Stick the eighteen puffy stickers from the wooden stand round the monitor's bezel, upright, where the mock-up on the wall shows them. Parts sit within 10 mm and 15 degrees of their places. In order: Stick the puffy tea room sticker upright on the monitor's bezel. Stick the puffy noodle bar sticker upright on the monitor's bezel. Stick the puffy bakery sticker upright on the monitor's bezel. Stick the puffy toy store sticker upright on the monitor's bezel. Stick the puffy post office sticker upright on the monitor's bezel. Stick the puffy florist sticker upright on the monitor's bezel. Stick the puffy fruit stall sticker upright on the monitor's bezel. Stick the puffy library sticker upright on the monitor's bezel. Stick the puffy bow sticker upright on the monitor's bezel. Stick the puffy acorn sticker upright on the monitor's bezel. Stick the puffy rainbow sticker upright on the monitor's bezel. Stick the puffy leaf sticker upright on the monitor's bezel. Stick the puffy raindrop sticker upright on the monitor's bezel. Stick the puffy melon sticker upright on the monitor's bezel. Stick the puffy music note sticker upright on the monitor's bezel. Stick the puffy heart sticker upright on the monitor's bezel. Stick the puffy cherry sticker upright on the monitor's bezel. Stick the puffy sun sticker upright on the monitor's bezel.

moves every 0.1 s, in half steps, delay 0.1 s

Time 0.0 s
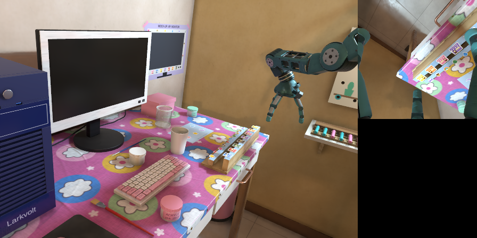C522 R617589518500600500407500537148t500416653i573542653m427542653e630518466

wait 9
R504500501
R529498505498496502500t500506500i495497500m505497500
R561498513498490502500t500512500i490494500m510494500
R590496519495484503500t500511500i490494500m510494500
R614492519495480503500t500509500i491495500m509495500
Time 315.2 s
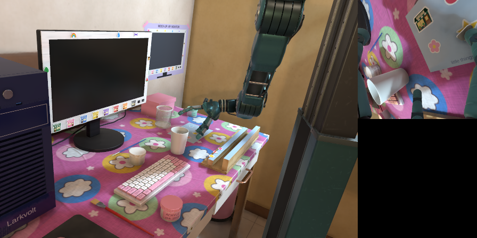C522 R528620540434575490575563478148t500416652i573542652m427542653e570568479

R491484502483502481500
R487488502482504478500
R487492504480504476500i500500501
R487496502480502476500
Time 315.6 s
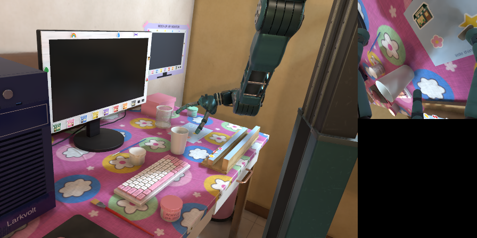C522 R526618540447582480583546469148t500416652i574543652m427542653e567568481

R489498502480504476500
R487500502480504476500
R487502502482502476500
R490504500482502478500i499500500
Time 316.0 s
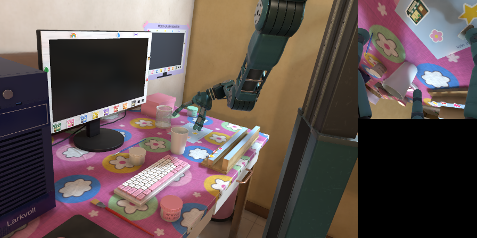C522 R524618540462587469589525462148t500416652i574542653m427542653e563564486

R490508500480504478500
R489510502482504478500
R491512502484502479500
R491514502487502481500
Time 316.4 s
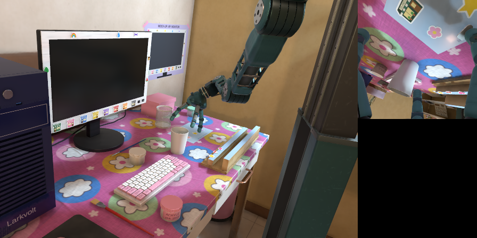C522 R522620540475587457590505457148t500416652i573542653m427542653e559559492

R493514503490502486500
R496514501494502491500
R498510500497500495500
R500508500
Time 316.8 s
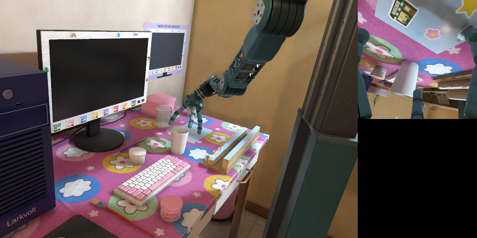C522 R522623540481586452590495456148t500416652i573542653m427542653e556555497

R500504500
R499504496
R499504496
R499504496i500500499
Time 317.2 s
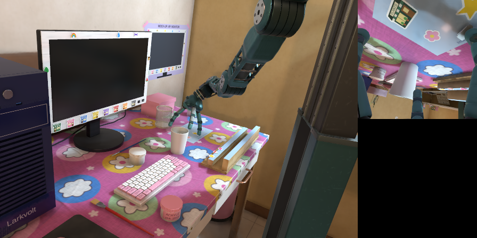C522 R522624539481586452590495456148t500416652i573542653m427542653e556555496

hold
hold
hold
hold
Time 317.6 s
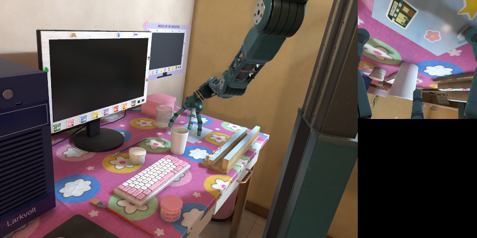C522 R521624539481586452590495456148t500416652i573542652m427542653e556555496

Ri501500500
hold
Ri501500501
hold
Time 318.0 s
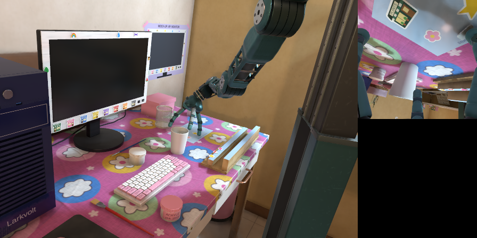C522 R521624539481586452590495456148t500416652i574543652m427542653e556555496

hold
hold
hold
Ri499500500
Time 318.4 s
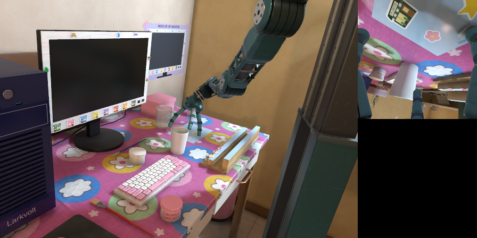C522 R521624539481586452590495456148t500416652i574543653m427542653e556555496

hold
R500498500500502502500
R502498502501506506500
R503496505500510510500
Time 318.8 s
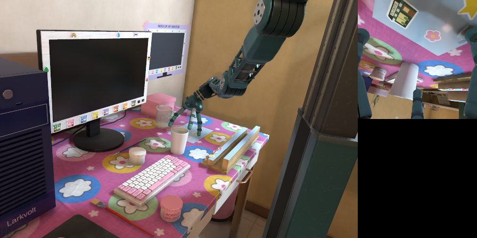C522 R521624539479586453589497455148t500416652i573542653m427542653e557556496

R505492507501514514500
R506490509501518518500
R508490510502522521500
R510490510502522523500
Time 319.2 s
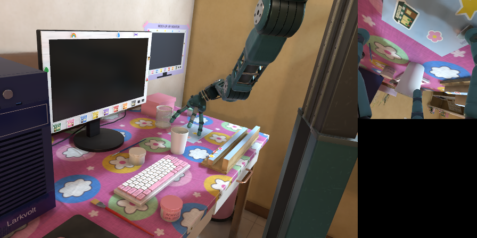C522 R522622542462582458582509443148t500416652i573542653m427542653e561559492

R512490510502524525500
R512490510502524525500
R513490508502524525500
R515490509503524525500
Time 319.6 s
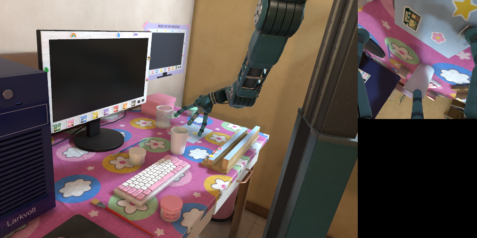C522 R524619544441574468568524430148t500416652i573542653m427542653e567563487

R517492507503526525500i500500499
R515492505502526525500
R515492505502522525500
R515494505502522523500
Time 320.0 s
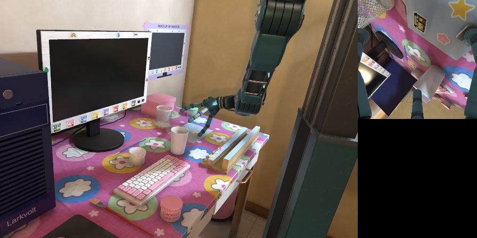C522 R527617546423561481548536420148t500416652i573542652m427542653e571567481

R515496505502520521500
R514496503503518519500
R512498502501516518500i501500500
R510498500501514514500
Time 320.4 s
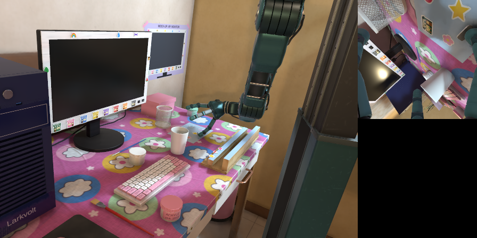C522 R530616547413549494530543415148t500416652i573542652m427542653e572569476

R508498499500512510500i501501501
R504500501501508508500
R502500500
hold
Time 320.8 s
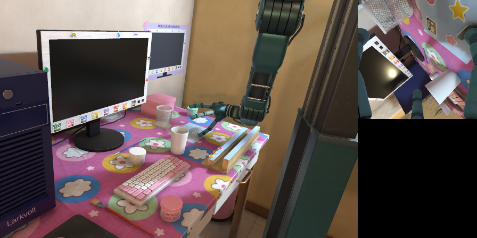C522 R531615547410544500522545414148t500416652i572542653m427542653e573571474

Ri502501499
hold
R498498500
R498492500i502501498
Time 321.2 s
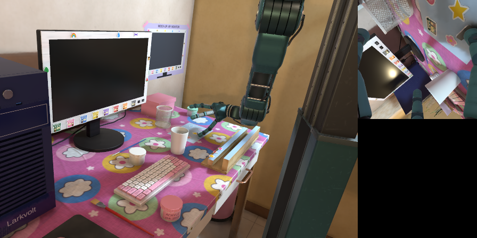C522 R531615547410544500522545414148t500416652i573542653m427542653e573571474

R497488504496502499500
R494490511488504500500
R487492518480508500500
R479496525473510501500
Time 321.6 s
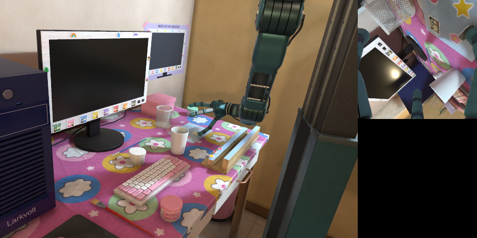C522 R530613550410544499520537409148t500416652i574543652m427542653e572571474

R476500528471510501500
R476502530471510501500
R477506526472510499500i500500501
R481508523474510499500
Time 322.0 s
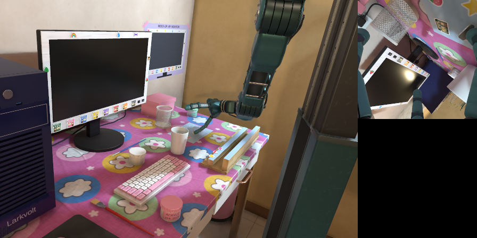C522 R524613556410543496513517402148t500416652i574543652m427542653e570568480

R486510520478508500500
R492512513484506499500i499499501
R497510507490504498500
R503506505i499499500
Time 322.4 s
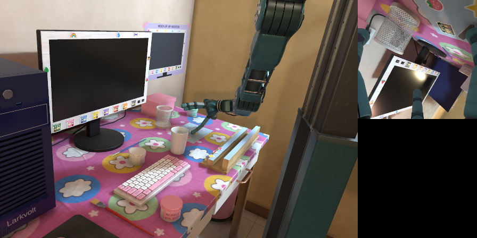C522 R522616559410542494508503400148t500416652i574543653m427542653e569565484

R510504502500502500500
R512502500
R512502500500500500500
R510500500
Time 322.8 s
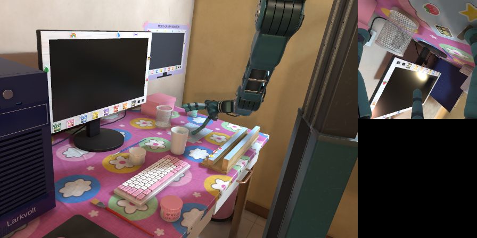C522 R525616559409542495507503400148t500416652i573542653m427542653e570564485

R510502500
R512502500
R512500502
R512500500
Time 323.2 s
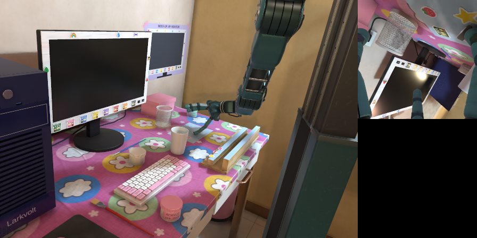C522 R527617559410542495507503400148t500416652i573542653m427542653e571564486

R512500500
R510502500
R510502502
R510500502
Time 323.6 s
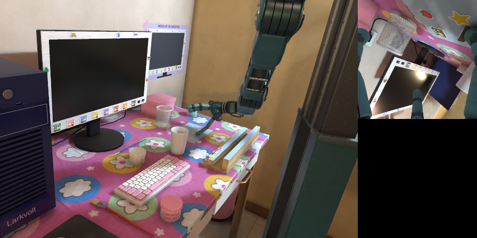C522 R529617559409542495507503400148t500416652i572542653m427542653e573563487

R508500499
R504500499
Ri501501499
hold
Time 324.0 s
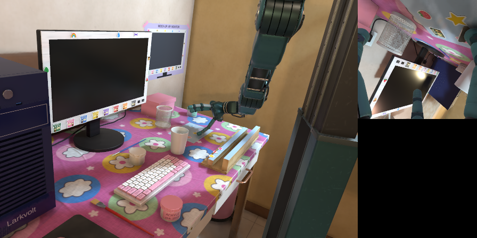C522 R531617559410542495507503400148t500416652i573542653m427542653e573563487

hold
hold
R500492500
R500484500
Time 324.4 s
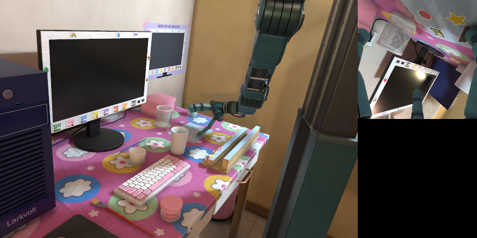C522 R531616559410542495507503400148t500416652i573542652m427542653e573563486

R500478500i501500501
R502474500
R509470506501492494500
R518468512505486487500i499499500
